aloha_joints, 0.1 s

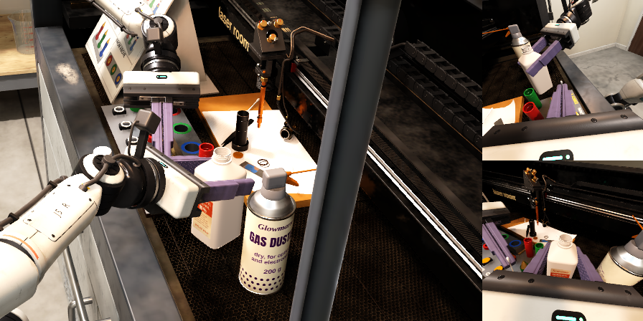R joints 81 33 -99 108 12 -31 -105, 569 63 106, 64 67 -37, 72 -69 0, 60. L joints 78 67 -97 103 -31 41 96, 461 129 74, 14 -88 -45, -99 -16 0, 1. Torso joints 284. Base. Camera 559 -793 726, 2 82 -57, 100 3 8
[1.358, 1.165, -1.686, 1.803, -0.548, 0.720, 1.675, 0.01, 1.412, 0.571, -1.733, 1.884, 0.206, -0.546, -1.827, 0.47, 0.284, 0.000, 0.000, 0.000]

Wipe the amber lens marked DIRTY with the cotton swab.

[1.355, 1.194, -1.694, 1.859, -0.566, 0.690, 1.687, 0.00, 1.410, 0.572, -1.732, 1.883, 0.204, -0.545, -1.826, 0.38, 0.284, 0.000, 0.000, 0.000]
